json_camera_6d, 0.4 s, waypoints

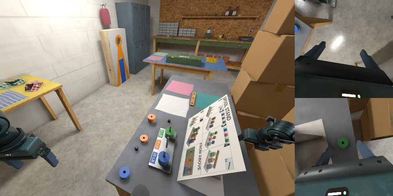R 499 223 558, 17 51 84, 92 23 -33, 80. L -388 231 394, 0 81 58, -100 3 -4, 110. Base. Head -3 35. Camera 1410, 0 -81 -58
{"right": {"position": [0.499, 0.223, 0.558], "rotation": [0.360, -0.828, 0.430, 0.917, 0.229, -0.327], "gripper": 0.080}, "left": {"position": [-0.388, 0.231, 0.394], "rotation": [0.053, 0.580, -0.813, -0.999, 0.031, -0.043], "gripper": 0.110}, "base": [0.000, 0.000, 0.000], "head": [-0.051, 0.619]}

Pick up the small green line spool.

{"right": {"position": [0.497, 0.273, 0.613], "rotation": [0.362, -0.830, 0.425, 0.917, 0.235, -0.323], "gripper": 0.077}, "left": {"position": [-0.387, 0.231, 0.394], "rotation": [0.053, 0.580, -0.813, -0.999, 0.031, -0.043], "gripper": 0.110}, "base": [0.000, 0.000, 0.000], "head": [-0.051, 0.619]}
